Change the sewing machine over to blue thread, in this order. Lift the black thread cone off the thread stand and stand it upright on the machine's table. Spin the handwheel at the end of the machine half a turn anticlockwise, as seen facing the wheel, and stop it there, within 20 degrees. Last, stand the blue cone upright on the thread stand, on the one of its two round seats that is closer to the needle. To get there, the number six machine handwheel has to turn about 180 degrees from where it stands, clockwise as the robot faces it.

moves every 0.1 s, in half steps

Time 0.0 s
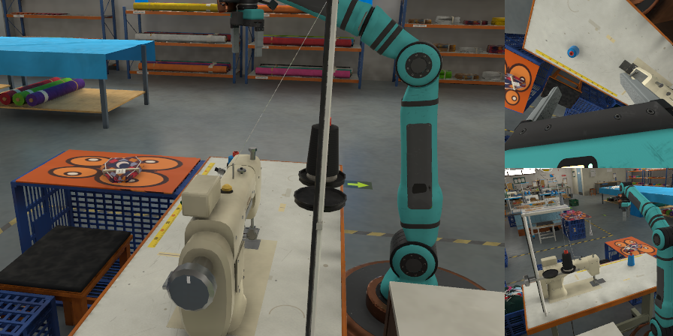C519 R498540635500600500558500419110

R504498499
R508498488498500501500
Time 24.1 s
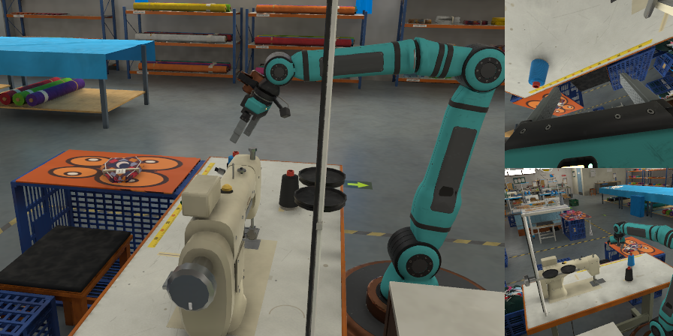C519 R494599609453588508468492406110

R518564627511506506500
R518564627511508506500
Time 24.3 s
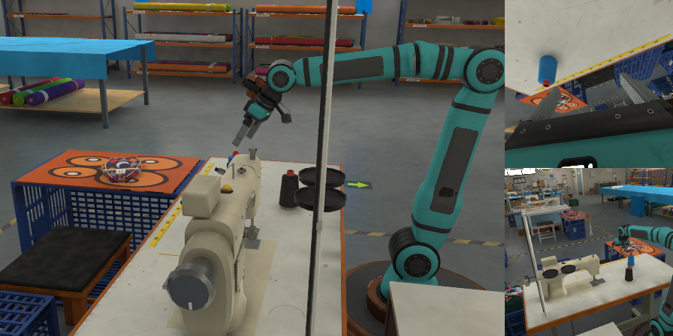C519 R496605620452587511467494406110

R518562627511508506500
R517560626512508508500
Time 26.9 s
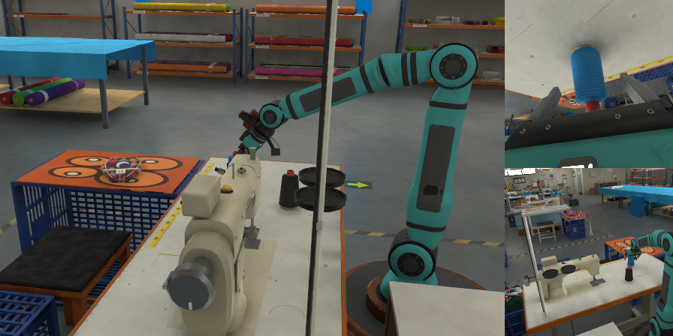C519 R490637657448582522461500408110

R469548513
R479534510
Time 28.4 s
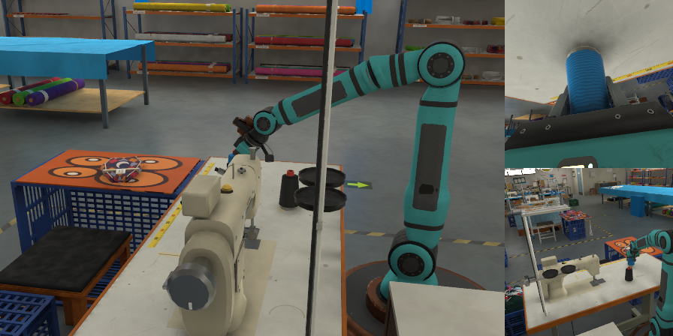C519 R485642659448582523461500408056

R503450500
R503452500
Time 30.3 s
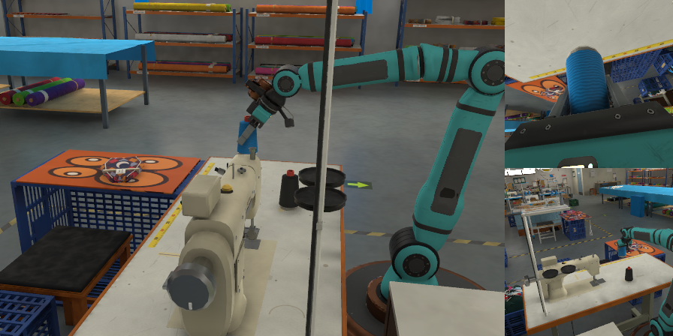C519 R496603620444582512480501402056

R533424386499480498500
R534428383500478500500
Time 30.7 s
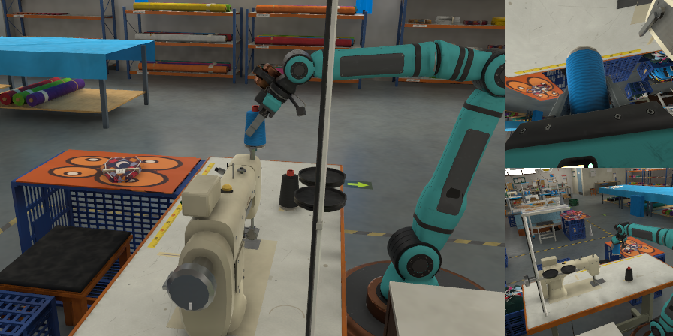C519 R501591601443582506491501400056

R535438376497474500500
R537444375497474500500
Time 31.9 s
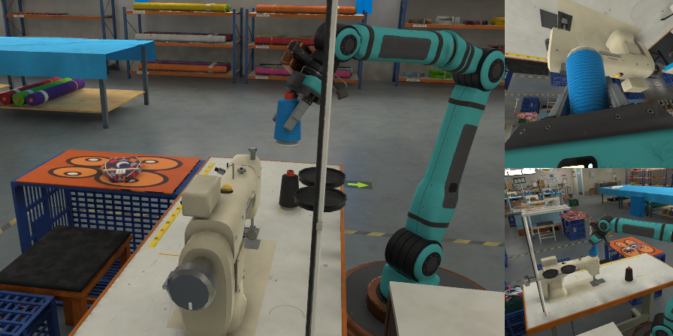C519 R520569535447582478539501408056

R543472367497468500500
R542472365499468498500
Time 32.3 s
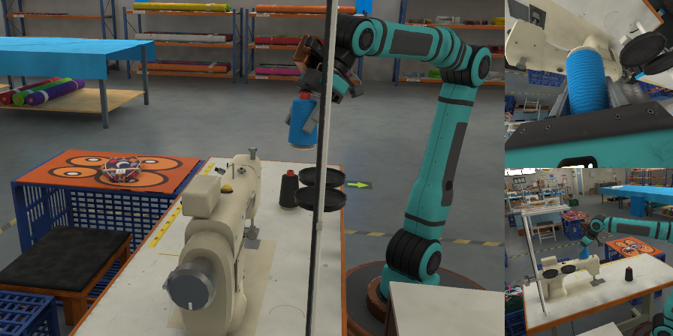C519 R527565512452582469555501416056

R543474367497468500500
R540478372497470500500
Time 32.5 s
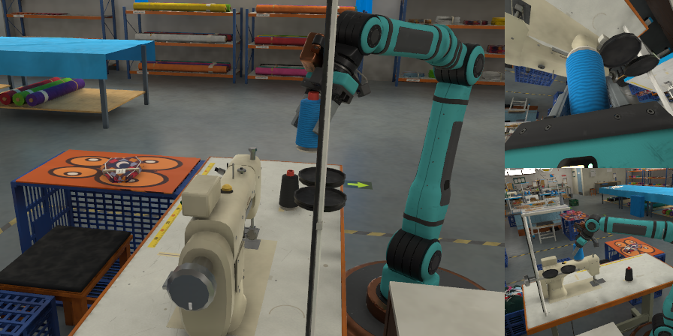C519 R531563500455582465562501422056

R530502389497478500500
R515528410499484498500
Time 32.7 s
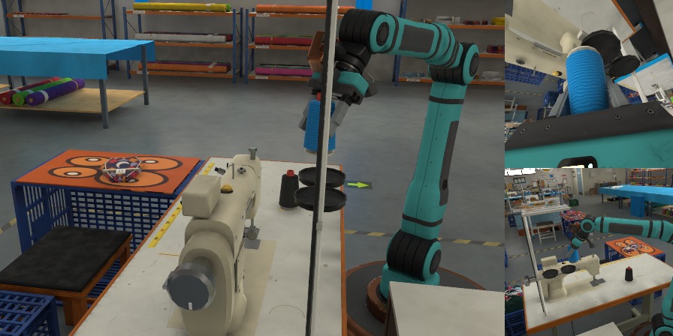C519 R534562490458582461568501427056

R506542439
R501542465
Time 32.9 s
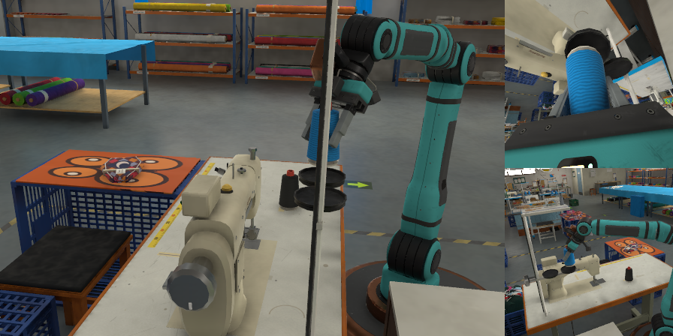C519 R535566484459582460570500429056

R501532486
R502524496498500501500
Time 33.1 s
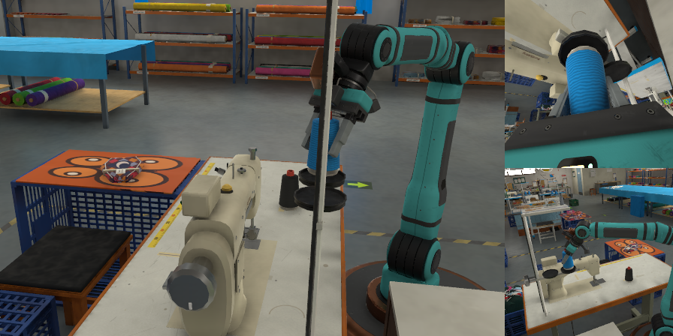C519 R535569482460582460571500429056

R500514500
hold
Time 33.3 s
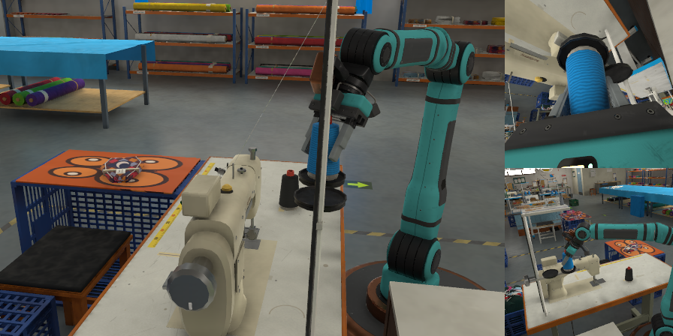C519 R534571482459582459571500429056

hold
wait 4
R501498504
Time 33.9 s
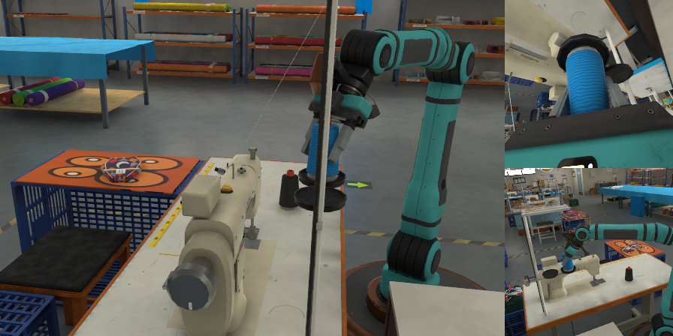C519 R534571482459582459571500429056

hold
hold
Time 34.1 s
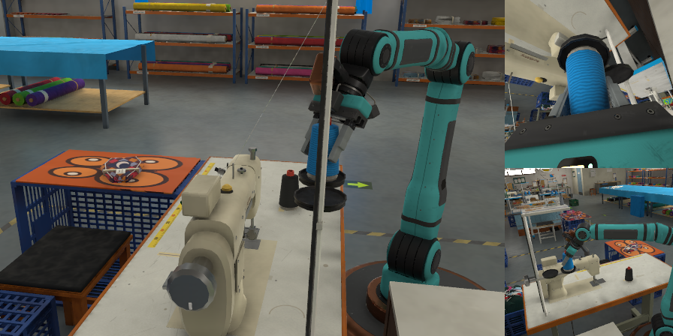C519 R534571482459582459571500429056

hold
R501500502500500500540
R501500502500500500540
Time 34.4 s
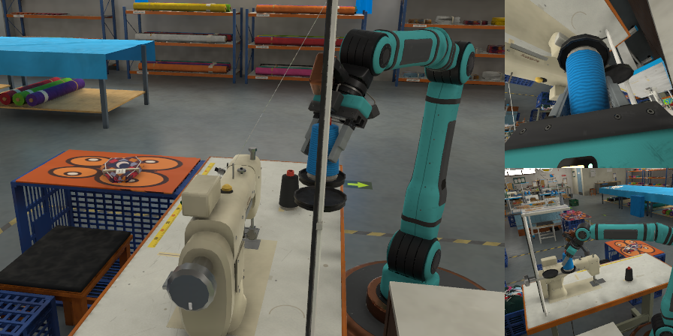C519 R534571482459582459571500429062

R501498502500500500540
R501496502500500500526
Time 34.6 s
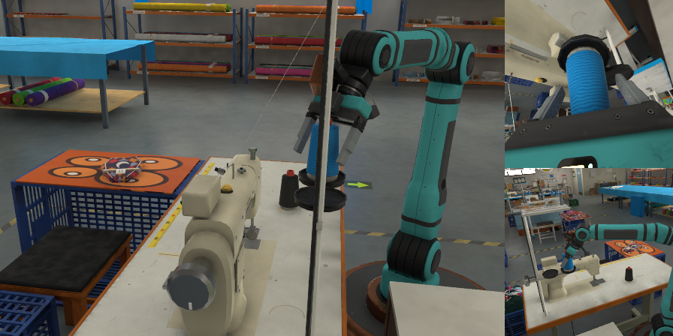C519 R534572482459582460571500429102

hold
R501498502
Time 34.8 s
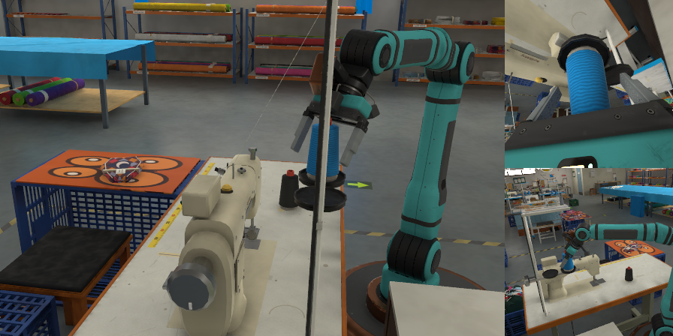C519 R534571482459582460571500429110

R503496503
R509486511
R516470521
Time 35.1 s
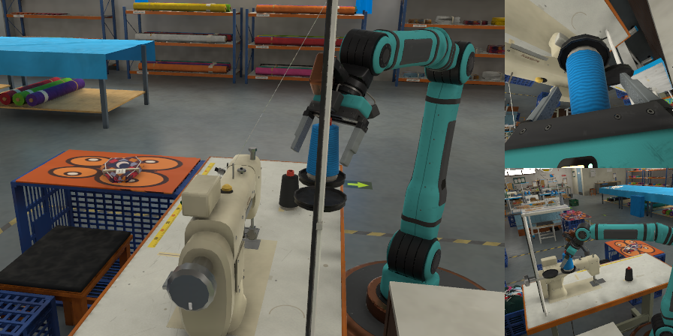C519 R535571482459582460571500429110

R527448534
R536430548
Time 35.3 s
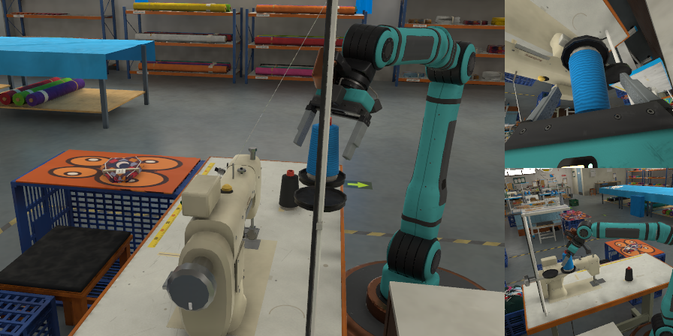C519 R536567485459582460571500429110

R544418557
R548410561
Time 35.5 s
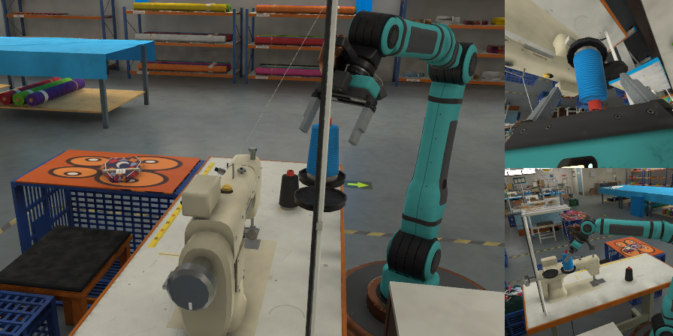C519 R540561489459582459571500429110

R546414558
R540424552
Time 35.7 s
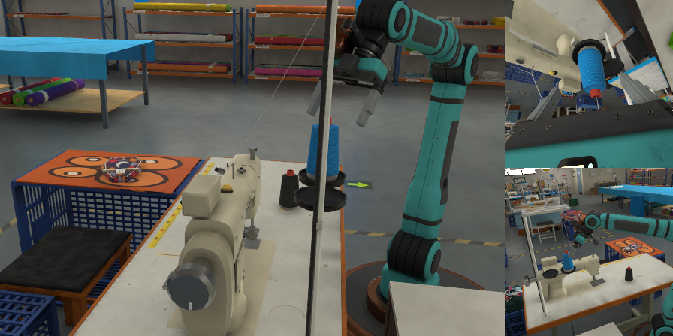C519 R543555493459582459571500429110

R530442540
R522458528
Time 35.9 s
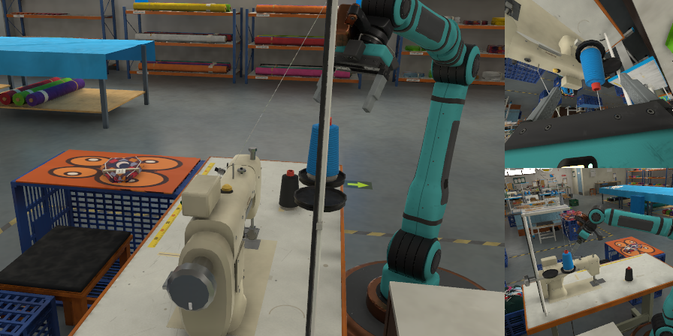C519 R547548498459582459571500429110

R514476517
hold
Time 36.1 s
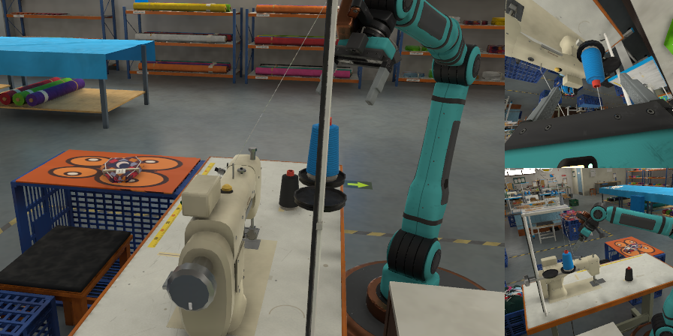C519 R548545500459582459571500429110

hold
hold
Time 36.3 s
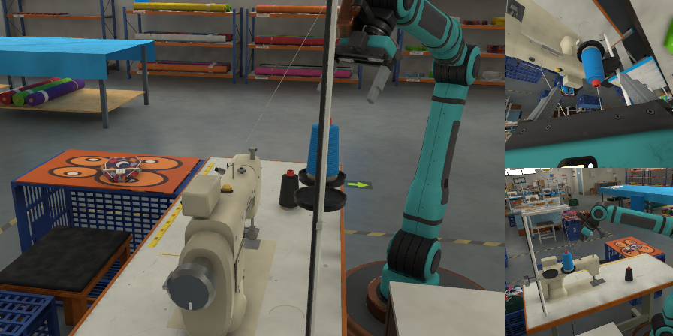C519 R548545500459582460571500429110

hold
hold
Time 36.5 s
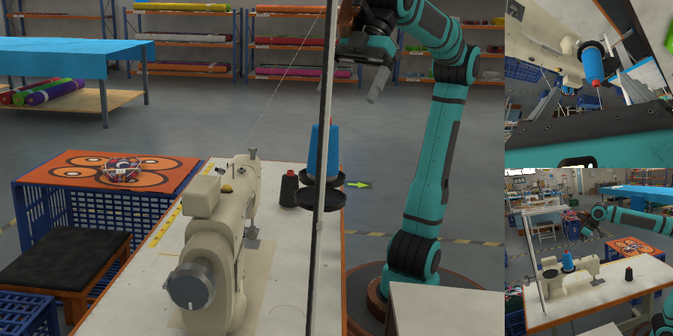C519 R548545500459582460571500429110

hold
hold
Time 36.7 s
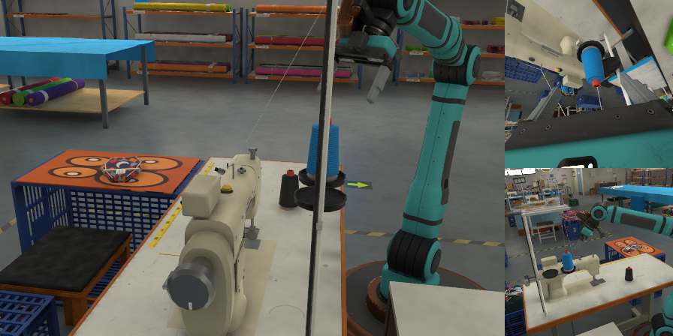C519 R548545500459582460571500429110

hold
hold
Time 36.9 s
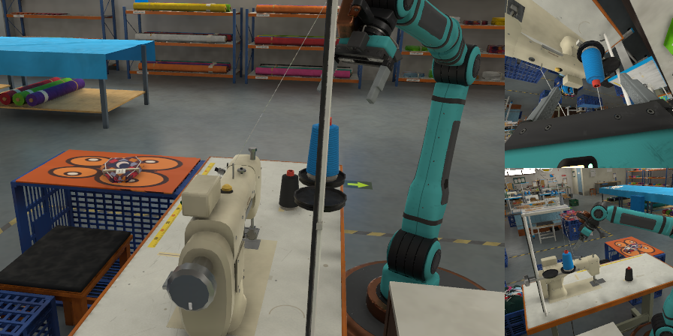C519 R548545500459582460571500429110

done
